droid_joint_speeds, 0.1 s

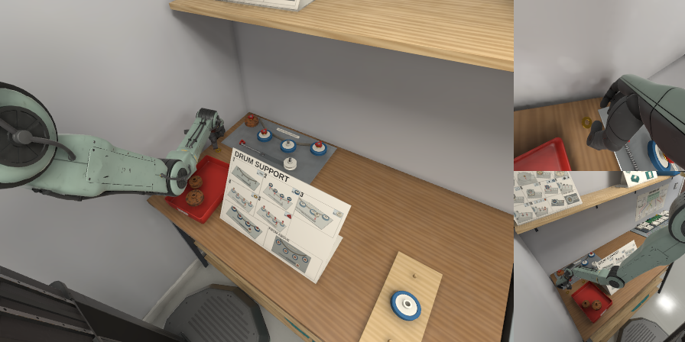R joints -29 27 59 12 -50 -21, 636 368 55, 0 0 -100, 71 71 0, 21, tips 23 28 129, 23 84 131, 8 53 89, -13 48 80. Torso joints 821. Base. Camera 123 -403 855, 45 47 -76, 62 -77 -10

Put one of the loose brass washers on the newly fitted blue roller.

[0.00, 0.10, -0.46, 0.08, 0.35, -0.11, 0.82, 0.000, 0.000, 0.000, 0.000, 0.000, 0.000, 0.000, 0.000, 0.000, 0.000, 0.000, 0.000, 0.000, 0.000, 0.000, 0.00]
